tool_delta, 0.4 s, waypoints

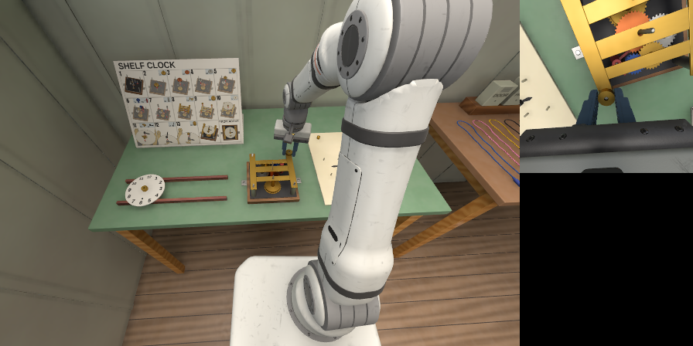R 104 543 507, 1 100 1, -98 1 19, 23. Camera 625, 0 80 60, 100 0 0

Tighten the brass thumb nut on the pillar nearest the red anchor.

R500500500500500599493
